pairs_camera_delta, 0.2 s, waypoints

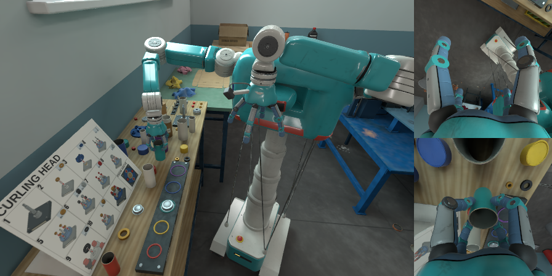R -211 35 932, -1 82 57, 76 38 -53, 39, tips 0 -26 122, 26 0 123, 0 26 122, -26 0 122. L 133 -33 591, -2 82 57, -89 -27 37, 126, tips 0 73 123, 73 0 123, 0 -73 123, -73 0 123. Base. Camera 663, 2 -82 -57

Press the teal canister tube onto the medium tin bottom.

R: position x=+21 y=-3 z=-39 rotation rx=+0.0 ry=-2.9 rz=-2.0 grip=-15 thumb thumb_x=+0 thumb_y=+17 thumb_z=-8 index index_x=-27 index_y=+0 index_z=-13 middle middle_x=+0 middle_y=-26 middle_z=-12 ring ring_x=+25 ring_y=+0 ring_z=-12 | L: position x=+0 y=+0 z=+0 | base forward=+0 left=+0 turn_left=+0.0
